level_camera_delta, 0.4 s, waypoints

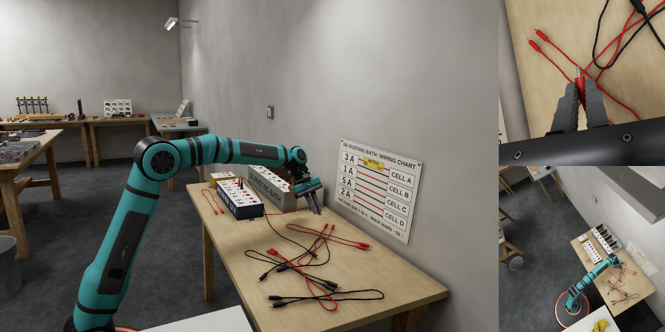R 273 501 1092, 40 84 -36, -90 29 -33, 10. Camera 619, 0 28 96, 100 -1 0

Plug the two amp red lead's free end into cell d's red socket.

R479421569535540453490
